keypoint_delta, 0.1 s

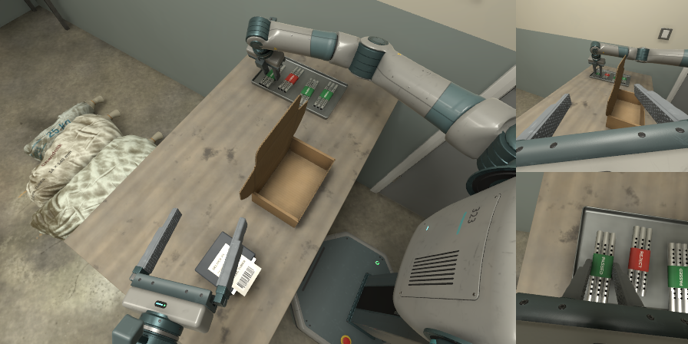R 68 724 783, 23 91 34, 83 0 -55, 42. L -88 456 114, 25 25 93, 95 -24 -19, 128. Base. Camera 1607, 1 90 43, 100 -2 0

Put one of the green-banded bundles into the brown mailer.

R500497500508499494492499505 L500500500 B500500500
